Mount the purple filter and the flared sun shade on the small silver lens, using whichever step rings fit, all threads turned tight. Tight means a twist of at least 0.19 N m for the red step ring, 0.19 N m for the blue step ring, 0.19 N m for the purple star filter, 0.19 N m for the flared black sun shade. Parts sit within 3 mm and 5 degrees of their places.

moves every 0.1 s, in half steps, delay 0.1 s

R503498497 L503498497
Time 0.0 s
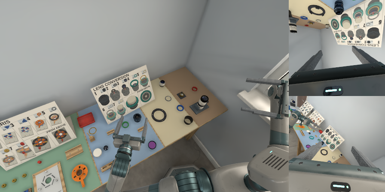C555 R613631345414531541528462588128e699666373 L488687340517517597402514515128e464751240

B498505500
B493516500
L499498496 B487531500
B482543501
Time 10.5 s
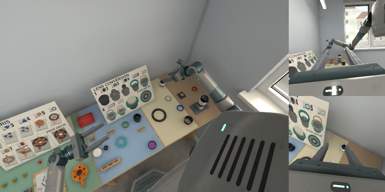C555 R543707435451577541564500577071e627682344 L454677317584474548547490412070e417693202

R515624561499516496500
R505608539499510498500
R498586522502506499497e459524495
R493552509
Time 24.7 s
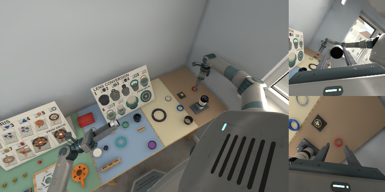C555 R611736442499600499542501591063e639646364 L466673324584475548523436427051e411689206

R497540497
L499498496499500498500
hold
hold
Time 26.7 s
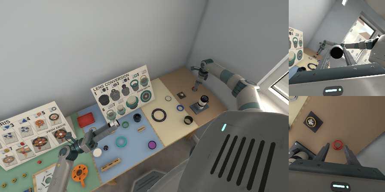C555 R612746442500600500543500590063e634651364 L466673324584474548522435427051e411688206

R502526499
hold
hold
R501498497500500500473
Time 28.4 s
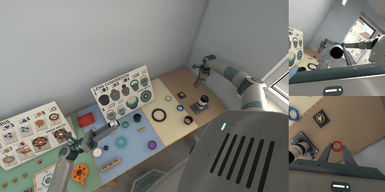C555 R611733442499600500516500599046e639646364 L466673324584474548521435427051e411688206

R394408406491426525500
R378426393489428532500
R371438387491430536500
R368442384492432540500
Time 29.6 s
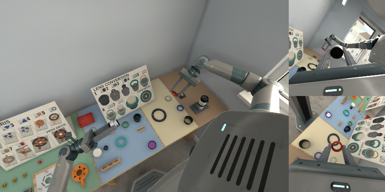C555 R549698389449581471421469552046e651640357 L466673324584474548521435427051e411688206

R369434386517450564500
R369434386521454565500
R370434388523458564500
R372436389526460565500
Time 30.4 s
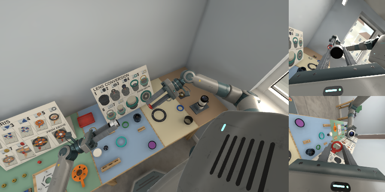C555 R505677352422543455453412497046e638662355 L465673324584474548521435427051e411688206

R381448396540476557500
R386462403542478552500
R401480423542482541500
R421498443538488530500
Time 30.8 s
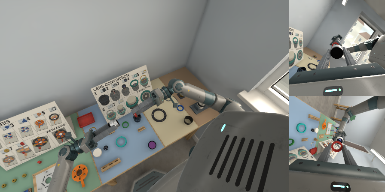C555 R485669336417528452486406470046e622677353 L465673324584474548521435427051e411688206

R452504465524494518500
hold
hold
hold
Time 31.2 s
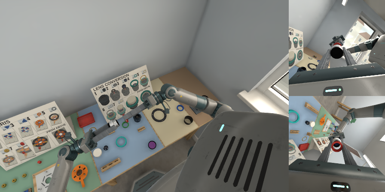C555 R476670330416526452497410457046e611683351 L465673324584474548521435427051e411688206

hold
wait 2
R502500499
R504500500
hold
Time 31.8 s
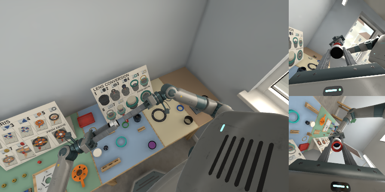C555 R476670330416526452497410457046e611683351 L465673324584474548521435427051e411688206

hold
hold
hold
R486504491
R469508482
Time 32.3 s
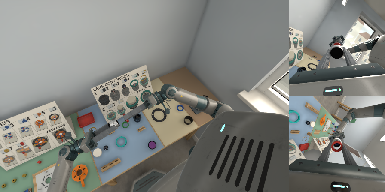C555 R477670330416526452497410457046e612683351 L465673324584474548521435427051e411688206

R458510476
R460508475
R468506480502500499500
R479504485494502496500 L504498499506498504500
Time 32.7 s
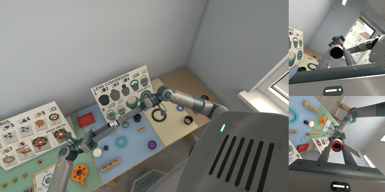C555 R471672327416526452497410457046e606686350 L465673324584474548521435427051e411688206

R487502490463512478500 L504496499539488523500e526520505
R495500493425522457500 L504496499575476543500
R499500496399532441500 L504498500603468560500
R501500497387536433500 L506498500613464567500e570552513
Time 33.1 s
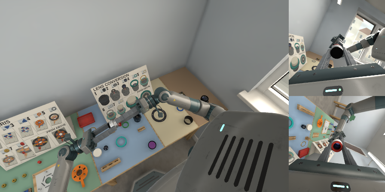C555 R468672326416525452486404474046e603687350 L465673324584474548531452418051e414691206

R501500497385536432500 L506498500615462568500
R501500497382536431500 L506498500618462569500
R499500498382536431500 L504498500618464569500
R499498498382536431500 L504498500618464569500e573540531
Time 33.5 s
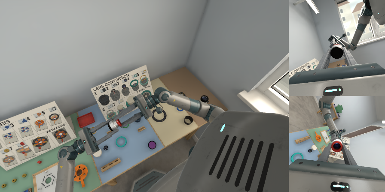C555 R468673325416526452452423542046e602688349 L465673324584474548554526420051e426699208

R499498498383538432500 L506498500618464569500
R499498498383538432500 L506500500618464569500
R499498498383538432500 L506500500619462567500
R497496499383540432500 L506500500619462567500e573530538
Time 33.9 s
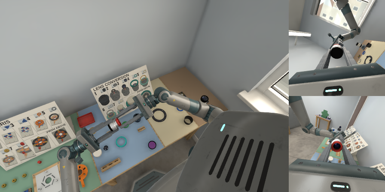C555 R468673325417526451447491585046e601689348 L465673324584474548542586472051e437705213

R497496499383540432500 L506498500619462567500
R498496501382540431500 L506498500618462569500
R498498501382540431500 L508500499618462569500e559518541
R497498499382538431500 L507500497618464569500e557516542
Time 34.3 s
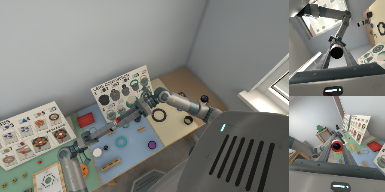C555 R468673325417526451472557577046e601690346 L465673324584473548510593535051e448710218

R497498499383538432500 L507498497618464569500e556514544
R497496499383538432500 L507498497618464569500e550510545
R500496500383538432500 L507498497618466569500e548508545
R500496500380538431500 L506496498620466571500e546504546
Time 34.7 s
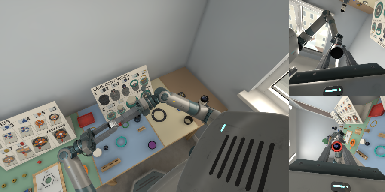C555 R468673325417526451522597514046e600691345 L465674324583475549461537585051e457712224

R503496501378540430500 L506496498622466570500
R505496502375540429500 L506496498625464571500
R506496504377540428500 L504496499627464570500
R508496503377538428500 L503496497625464571500e539500545
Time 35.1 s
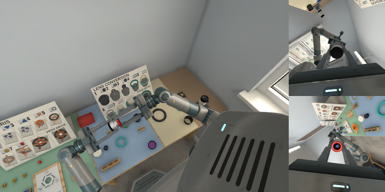C555 R468673325416526452552565444046e599692344 L465674324584475549445457572051e465713231

R508496503386536435500 L500496496616466566500
R508498503421524454500 L499498496580476546500
R507498502458512476500
hold
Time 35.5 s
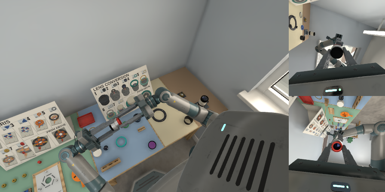C555 R469672326416525452548496412046e599694342 L466673324584475549463408515051e471713237

R506498500497500497500
hold
hold
R504498500
R501500497
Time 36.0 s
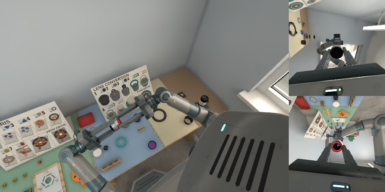C555 R469672326416526453546488412046e599694342 L466673324584474549466407509051e472713238

R498502494500498500517
R498502494
hold
hold
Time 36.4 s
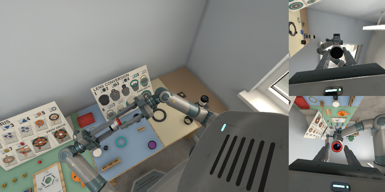C555 R468673326416526452546488412063e599694342 L465673324584474548466407509051e471713238

R501498497508498503500 L501498497494502496500
R501498497539488521500 L501496497463512478500e464502469
R501498497573478542500 L501498497427522458500
R499498496600470557500 L501498497402530442500
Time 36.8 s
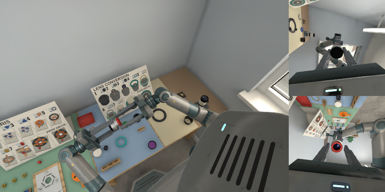C555 R468673326416526452550501413063e599694342 L466673324584474548460411521051e470713236

R499498496609466564500 L500498496391534436500
R501498497612464565500 L501498497388534435500
R502498499614464565500 L501498497388534435500
R502498499614466565500 L501498497388534435500e457492468
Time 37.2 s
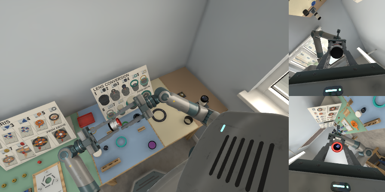C555 R468673325416526452552567447063e599692344 L465673324584475548446461574051e461713228

R501498497615466566500 L501498497388534435500
R501498497613466567500 L501498497388534435500
R501498497612464565500 L501498497388534435500
R501500497612464565500 L501498497388534435500e449486469
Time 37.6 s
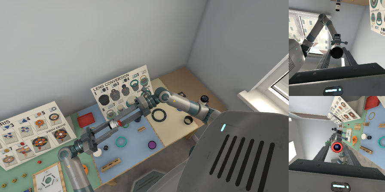C555 R468672326416526452522597513063e600691345 L466673324584474548462535585051e453711222

R501500497614464565500 L501498497387534433500
R502498499613466567500 L501498497387534433500
R502496499613466567500 L501498497386534435500
R501498497612464565500 L501498497386536435500e438474473
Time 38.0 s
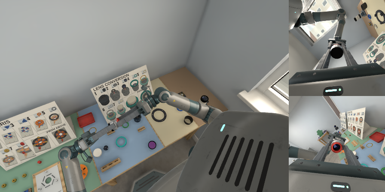C555 R468673326416526452480568571063e601690347 L465673324584474548501589546051e444709216

R501498497614464565500 L501498497388536435500
R501498497614464565500 L499498498388534435500
R504498499613466567500 L499498498388534435500
R503498497613466567500 L501498497386534435500
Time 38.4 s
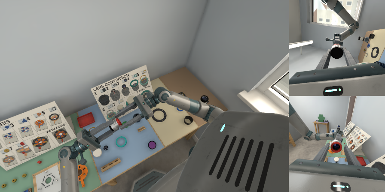C555 R468673326416526452450498586063e602689348 L465673324584474548540589478051e434704211

R503498497612466565500 L503498497386536435500e433460483
R501498497614464565500 L501498497388536435500
R502500499608466561500 L501498497394534439500
R502500499577476543500 L502498499425524457500
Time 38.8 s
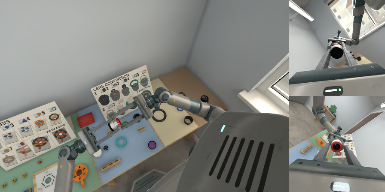C555 R468672325416526452450429550063e602688349 L465673324584474548554535424051e422697207

R502500499541488522500 L502498499459512478500
hold
R504498499503498503473
hold
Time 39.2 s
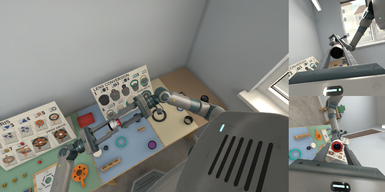C555 R468673325416526452458413526062e603687350 L465673324584474548551507414051e416693207

R502498499
L501498497
R502498499492502497500 L501498497508498503500
R502498499463512478500 L501498497539490521500
R504498499427524458500 L503496497575478541500e548534511
